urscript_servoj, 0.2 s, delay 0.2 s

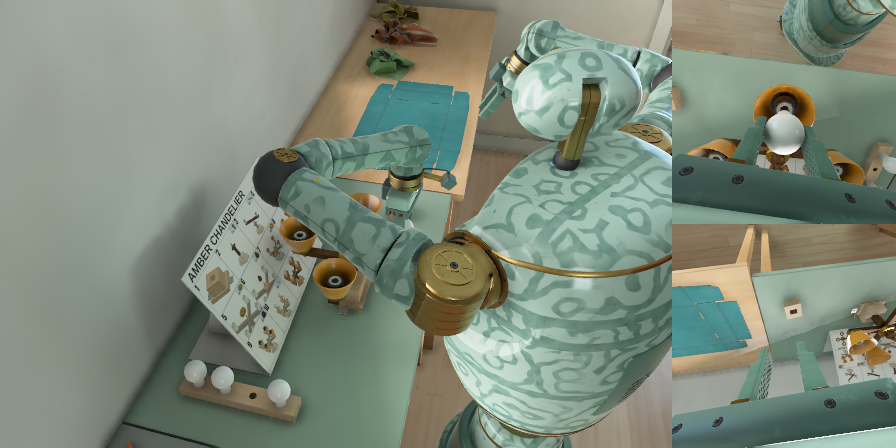R joints 97 80 -81 108 125 -85 9, 478 -367 326, 35 33 -88, -68 73 0, 31. L joints 106 16 -103 113 122 -92 152, 362 15 235, 0 0 -100, -49 87 0, 43. Torso joints 357. Base. Camera -279 684 1047, 60 -46 -66, -63 -78 -3
servoj([1.6922, 1.3947, -1.4205, 1.8856, 2.1776, -1.4751, 0.1581]) # right
rq_move(183) # right
servoj([1.8503, 0.2751, -1.7890, 1.9775, 2.1379, -1.6054, 2.6586]) # left
rq_move(156) # left
set_torso([0.357])
set_base([0.000, 0.000, 0.0000])

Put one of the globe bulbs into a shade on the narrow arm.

servoj([1.6921, 1.3952, -1.4205, 1.8855, 2.1778, -1.4748, 0.1573]) # right
servoj([1.8373, 0.2676, -1.8058, 1.9754, 2.1095, -1.5990, 2.6651]) # left
rq_move(179) # left
set_base([0.000, 0.000, -0.0002])
